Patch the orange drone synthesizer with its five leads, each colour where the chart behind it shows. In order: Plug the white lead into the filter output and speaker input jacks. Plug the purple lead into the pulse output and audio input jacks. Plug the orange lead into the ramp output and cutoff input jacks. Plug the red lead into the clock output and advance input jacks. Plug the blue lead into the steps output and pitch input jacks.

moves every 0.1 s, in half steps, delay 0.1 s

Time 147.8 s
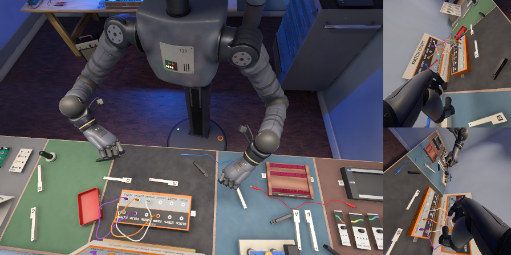C562 R414667314490588453593491464015t517526607i517568608m506544574r490540566l478538559e367666403 L528688293501596471589512543010t518471606i518435607m506457574r490460566l478461559e583680376

L564542502515468506500e492508540
Re506506498 L565544501515470506500e495506535
L567546503514470504500e495504532
L568548501514468504500
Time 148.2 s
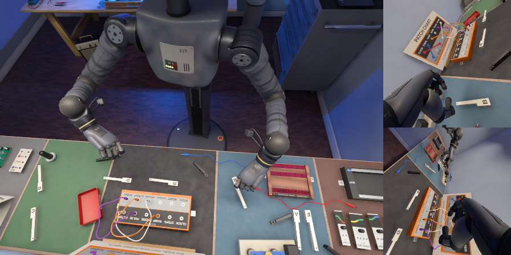C562 R414667314490588453593491464015t517526607i517568608m506544574r490540566l478538559e367666403 L542698294502598483576510564011t518471606i517434607m506457574r490460566l478461560e582681386

L571550502514468504500
L572558503515468503500
L569564503514470504500
L555566501511476504500
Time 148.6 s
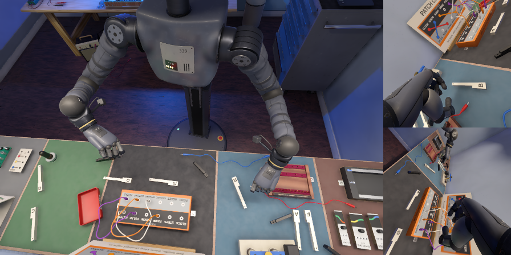C562 R414667314490588453593491464015t517526607i517568608m506544574r490540566l478538559e368666403 L557709295502600494559504581011t518471606i517434607m506457574r490460566l478461560e581682391

L540560501507484502500
L521546501503492500500
L508530501
L503518500
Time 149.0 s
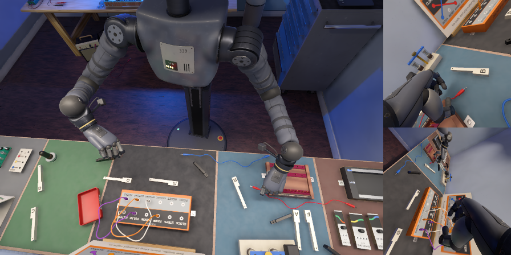C562 R414667314490588453593492464015t517526607i517568608m506544574r490540566l478538559e368666403 L567722295499600500548500588011t518471606i517434607m506457574r490460566l478461560e580682393

L500510500
hold
hold
hold
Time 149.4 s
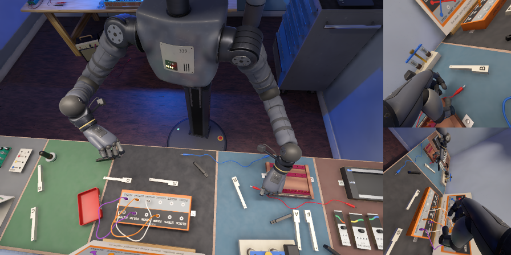C562 R414667314490588453593492464015t517526607i517568608m506544574r490540566l478538559e368666403 L567725295500600500547500588011t518471606i517434607m506457574r490460566l478461560e579683394

L482530497e479512496
L467560494e465520495
L473562496
L492548499
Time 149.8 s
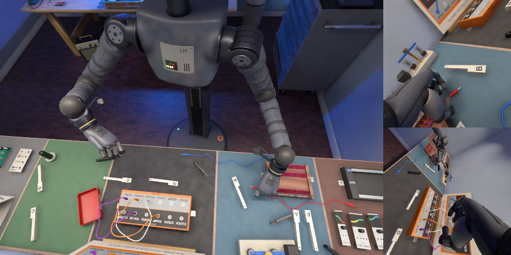C562 R414667314490588453593492464015t517526607i517568608m506544574r490540566l478538559e368666403 L562733294500600500548500588011t518471606i517434607m506457574r490460566l478461560e575685393

L498532501
L500518500
hold
L500502500i500500501
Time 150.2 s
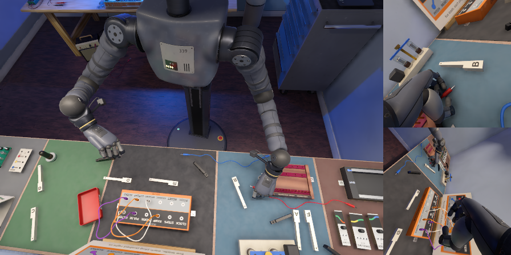C562 R414667314490588453593492464015t517526607i517568608m506544574r490540566l478538559e368666403 L562739294500600500548500588011t518471606i518435607m506457574r490460566l478461560e573686393

Lt500496501i500503501
Li500504501
Lt500496500i501504500
Li501505500
